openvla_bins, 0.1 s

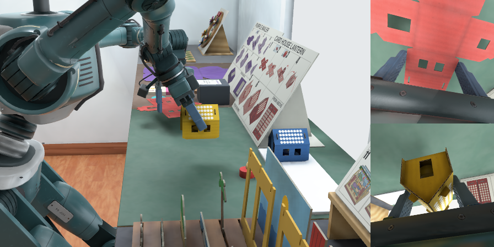R 35 -7 1149, 50 81 31, -9 -30 95, 64. L -32 -52 1454, -1 95 31, 94 -10 33, 89. Base. Camera 462, 0 -95 -31

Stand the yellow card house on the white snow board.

143 131 117 128 128 128 142 130 134 110 128 136 131 201 128 128 128
